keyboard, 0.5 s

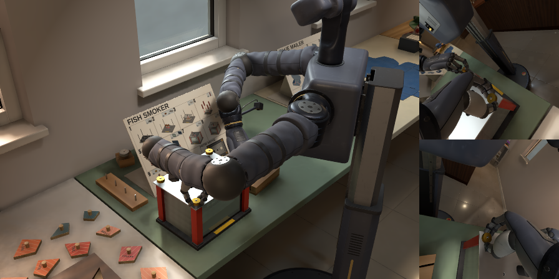R 101 878 1241, 1 100 0, 36 -1 -93, 17, tips 9 32 123, 24 63 125, 6 64 125, -10 40 61, -21 40 55. L -52 879 1084, 0 100 0, -93 0 -36, 16, tips 19 -30 124, 25 -62 126, 6 -60 124, -10 -40 60, -21 -40 54. Base. Camera 1062, -1 53 85, 100 1 0

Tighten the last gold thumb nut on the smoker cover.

R> e2 x15 thumb -2 -4 2 index 1 3 1 middle 0 2 1 ring 0 1 -4 little -1 1 -4 L> e2 x15 thumb 1 7 2 index 1 -4 2 middle -1 -2 1 ring 0 -2 -2 little 0 -1 -2
